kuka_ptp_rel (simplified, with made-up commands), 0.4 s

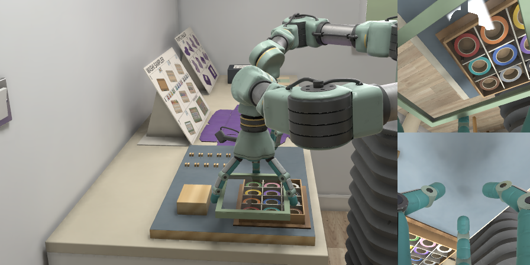R joints 91 52 -99 122 -124 99 41, 412 -234 94, 0 1 -100, -100 2 0, 53, tips 0 -34 146, 30 17 146, -30 17 146. L joints 87 27 -93 106 -127 106 -51, 466 93 94, 0 1 -100, -11 -99 -1, 142, tips 0 93 139, 82 -48 138, -82 -47 138. Torso joints 345. Base. Camera 529 1103 578, 5 -95 -32, -100 -4 -4

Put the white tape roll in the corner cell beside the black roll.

R: PTP_REL {A1 0.03, A2 0.98, A3 -0.24, A4 -0.66, A5 0.10, A6 -0.29, A7 -1.50}
R: GRIP(52.2)
L: PTP_REL {A1 -3.26, A2 -9.99, A3 1.04, A4 -1.31, A5 -3.97, A6 2.10, A7 7.65}
